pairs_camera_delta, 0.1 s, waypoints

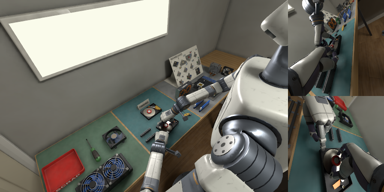R 157 214 987, 5 74 67, -99 13 -7, 26, tips 16 19 107, 17 75 108, 6 44 74, -10 40 66, -22 39 60. L 127 297 905, 5 53 85, -31 81 -49, 0, tips 33 -78 95, 29 -110 121, 5 -41 64, -10 -38 59, -22 -37 55. Base. Camera 837, -4 -75 -66

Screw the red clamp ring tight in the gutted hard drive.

R: position x=-2 y=-1 z=+0 rotation rx=-1.1 ry=-11.0 rz=-9.0 grip=+1 thumb thumb_x=-1 thumb_y=+0 thumb_z=+0 index index_x=+0 index_y=-1 index_z=+0 middle middle_x=+0 middle_y=+0 middle_z=-1 ring ring_x=+0 ring_y=+0 ring_z=+0 little little_x=+0 little_y=+0 little_z=+0 | L: position x=-2 y=+6 z=+2 rotation rx=-1.5 ry=-0.9 rz=+0.4 thumb thumb_x=+0 thumb_y=-1 thumb_z=+0 index index_x=+0 index_y=+8 index_z=+3 middle middle_x=+0 middle_y=+1 middle_z=+1 ring ring_x=+0 ring_y=+0 ring_z=+0 little little_x=+0 little_y=+0 little_z=+0 | base forward=+0 left=+0 turn_left=+0.0
